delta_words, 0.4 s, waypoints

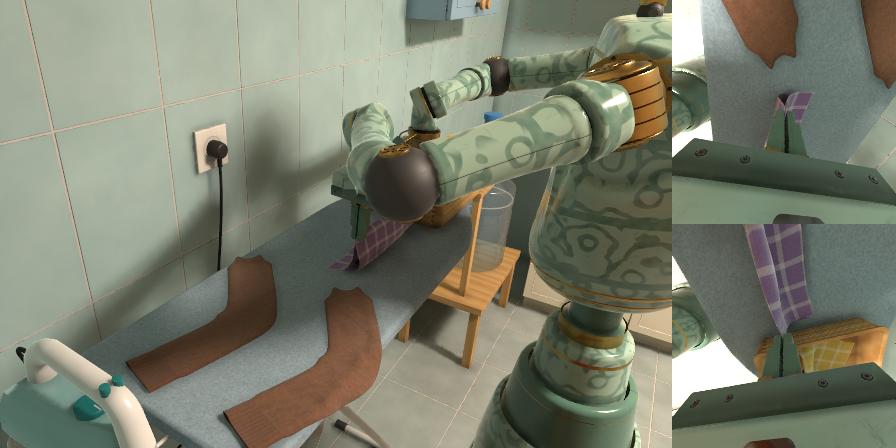R 193 446 1079, -4 100 3, -83 -5 55, 2. L 56 447 873, -3 100 5, -84 -5 54, 2. Base. Camera 1416, 1 44 90, 100 -3 0

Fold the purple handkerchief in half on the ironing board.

R right 62 down 52 near 41 tipnear 1 tipright 1 close 2 L right 61 down 53 near 41 tipnear 1 tipright 1 open 4 B500500500
